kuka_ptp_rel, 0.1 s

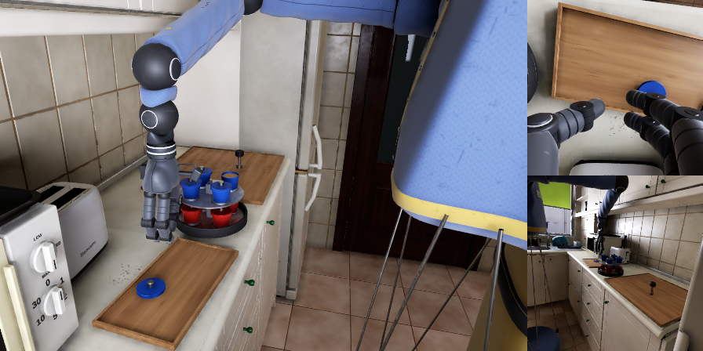R joints 95 3 -113 101 -67 1 83, 632 157 1019, 0 0 -100, -25 97 0, 24, tips 0 -24 176, 15 23 178, -15 22 178. Torso joints 903. Base. Camera 156 759 1462, 35 -86 -38, -92 -39 4

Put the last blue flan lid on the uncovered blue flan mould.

PTP_REL {A1 -0.64, A2 -1.56, A3 -0.15, A4 -1.70, A5 0.51, A6 -0.04, A7 -2.70}
GRIP(24.9)
